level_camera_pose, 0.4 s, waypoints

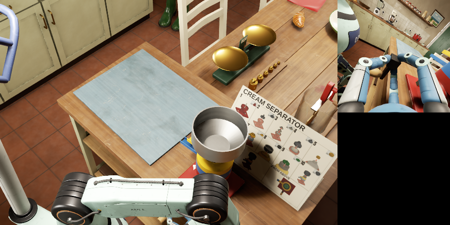R 5 1200 535, -70 1 71, 71 0 70, 19, tips 0 -14 145, 16 9 145, -17 10 146. Base. Camera 1303, 0 78 62, 100 0 0
R501800384430501571571500570019t500500500i500500500m500500500 B500500500

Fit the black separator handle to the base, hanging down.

R501800384430501571571501570004t500505498i469494482m533491479 B490462517
